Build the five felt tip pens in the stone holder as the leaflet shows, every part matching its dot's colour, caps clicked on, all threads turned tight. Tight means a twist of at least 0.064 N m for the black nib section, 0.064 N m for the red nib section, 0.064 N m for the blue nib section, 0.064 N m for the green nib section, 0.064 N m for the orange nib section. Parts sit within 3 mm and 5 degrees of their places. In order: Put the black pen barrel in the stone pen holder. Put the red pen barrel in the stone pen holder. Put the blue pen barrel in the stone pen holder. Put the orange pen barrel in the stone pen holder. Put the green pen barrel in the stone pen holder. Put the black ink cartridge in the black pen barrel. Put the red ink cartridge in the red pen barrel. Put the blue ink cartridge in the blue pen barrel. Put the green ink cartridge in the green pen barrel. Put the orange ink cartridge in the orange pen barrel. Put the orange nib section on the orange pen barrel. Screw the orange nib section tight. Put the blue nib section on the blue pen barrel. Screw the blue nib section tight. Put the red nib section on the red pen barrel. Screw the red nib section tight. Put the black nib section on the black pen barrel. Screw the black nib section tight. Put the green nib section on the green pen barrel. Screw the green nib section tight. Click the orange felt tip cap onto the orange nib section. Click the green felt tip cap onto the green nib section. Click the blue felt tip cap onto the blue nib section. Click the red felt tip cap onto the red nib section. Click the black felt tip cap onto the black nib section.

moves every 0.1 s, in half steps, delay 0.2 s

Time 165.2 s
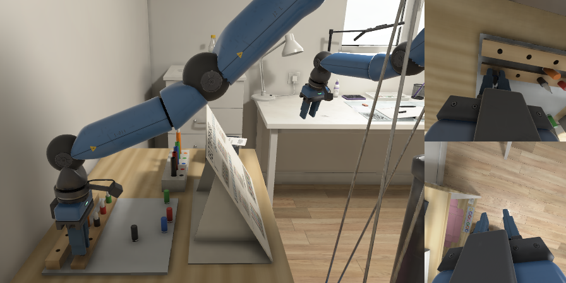C521 R597601588490595530590495544034e640532501 L430627415500600500499500600015e500533429

L515466568495514488500
L519468588494518486500
L521470598494520486500
L522472598496520487500
L524472599497520487500
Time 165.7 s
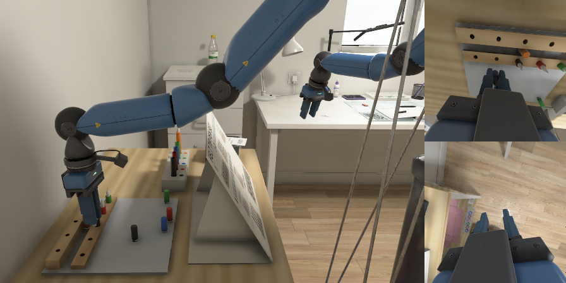C521 R597601588490595530590495543034e640532501 L434617432509599495511504599015e506540438

L525472598496518489500
L526472596497518492500
L527474598499520493500
L527476598500520496500
L529476598502520496500
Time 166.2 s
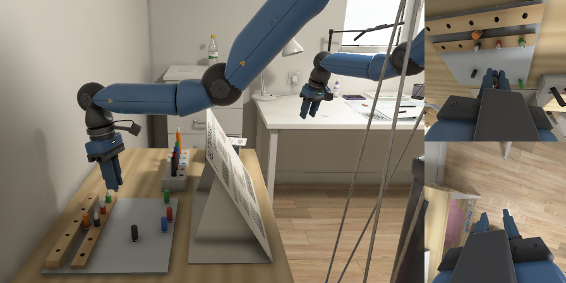C521 R597601588490595530590495543034e640532501 L441609459517598489530506595015e509541451

L535480596504520497500
L539482596504520497500
L541484597505520498500
L542486595506522501500
L545490594507522504500
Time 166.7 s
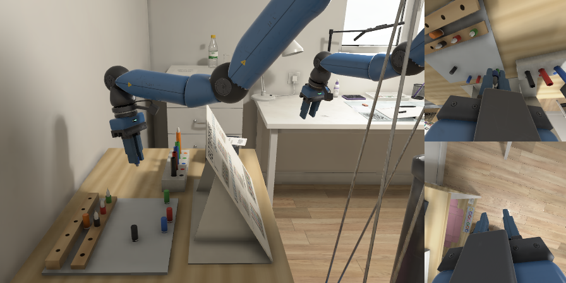C521 R597601588491595530590495543034e640532501 L451603489517598487550503587015e515543464

L546492595508522506500
L549494594512522508500
L551496590513520511500
L552500584512520513500
L547506575513518511500
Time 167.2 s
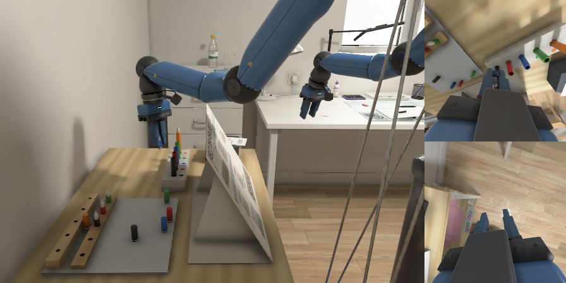C521 R597601588491595530590495543034e640532501 L465601515507599493567500574015e525546472

L534512553510512507500
L521516530506508505500
L509512513
hold
hold
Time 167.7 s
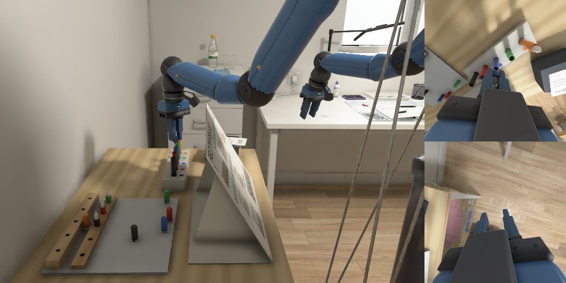C521 R597601588490595530590495544034e640532501 L473604528500600500575500566015e531548473

hold
hold
hold
L500504500
L500510500
L500512500
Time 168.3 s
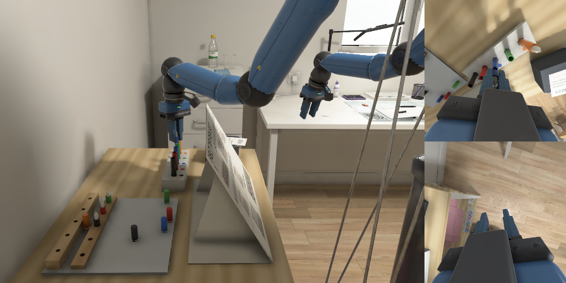C521 R597601588490595530590495544034e640532501 L473604528500600500575500567015e531548473

L500510500
L500510500
L500510500
hold
hold
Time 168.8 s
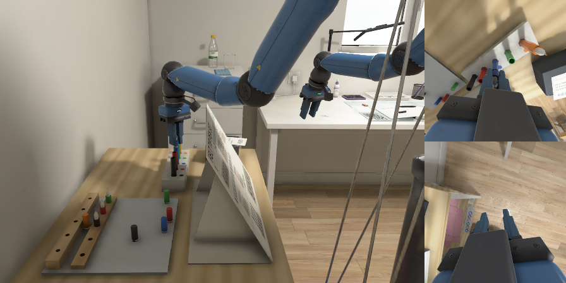C521 R597601588490595530590495544034e640532501 L473608528500600500575500567015e531548473

hold
L500502500500544500500
L500502500500590500500
L500502500500604500500
L501502498500604500500
L501502498500606500500
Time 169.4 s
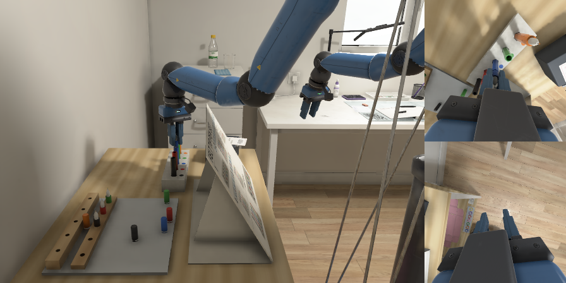C521 R597601588490595530590495544034e640532501 L473608528500600500596500529015e531548473

L500502500500606500500
L500502500500604500500
L500502500500604500500
L500502500500606500500
L500502500500606500500
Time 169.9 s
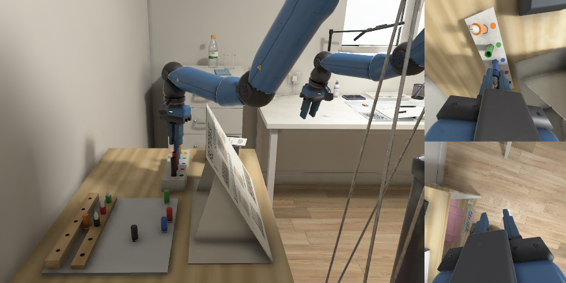C521 R597601588490595530590495544034e640532501 L473608528500600500577500436015e531548473

L500502500500606500500
L500502500501604498500
L500502500501604498500
L500502500500598500510
L500502500500562500508
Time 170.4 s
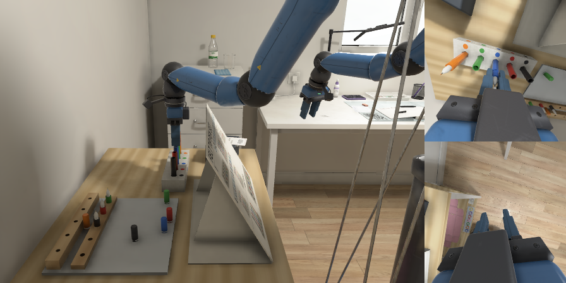C521 R597601588490595530590495544034e640532501 L473608528500600500488500401015e531548473

hold
hold
L500500500500492500500
L501498498500454500500
L501496498500412500500
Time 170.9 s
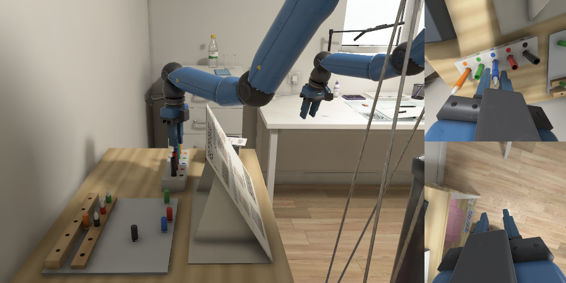C521 R597601588490595530590495544034e640532501 L473608528500600500453500412023e531548474

L501498498500394500500
L500498500500390500500
L500500500499390502500
L500500500499390502500
L502500501500390500500
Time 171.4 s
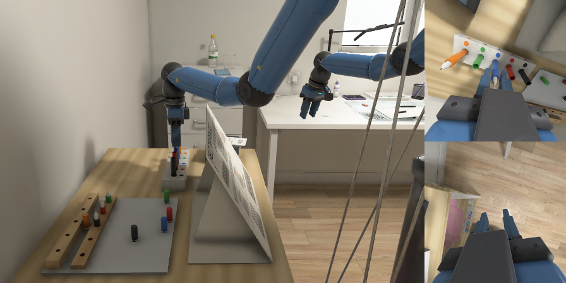C521 R597601588490595530590495544034e640532501 L473608528500600500538500407023e531548473

L500498500500390500500
L500498500500390500500
L500498500500388500500
L501500498500390500500
L501500498500396500484
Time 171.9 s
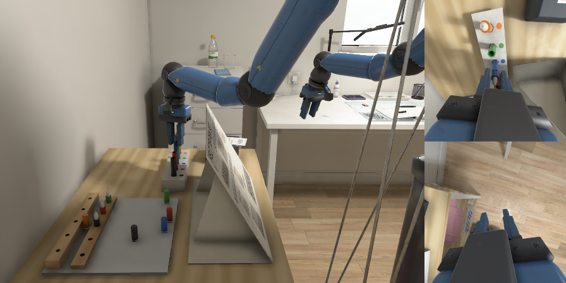C521 R597601588490595530590495544034e640532501 L473608528500600500597500477023e531548473

L500500500500426500500
L500500500500460500500
L500498500500482500500
hold
hold
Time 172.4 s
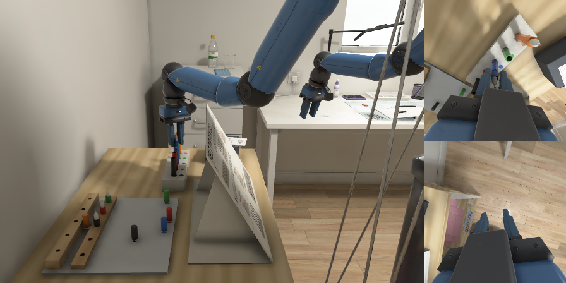C521 R597601588490595530590495544034e640532501 L473608528500600500585500553015e531549473

hold
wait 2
L500500500500550500500
L500500500500598500500
L500500500500612500500
L500500500500614500500
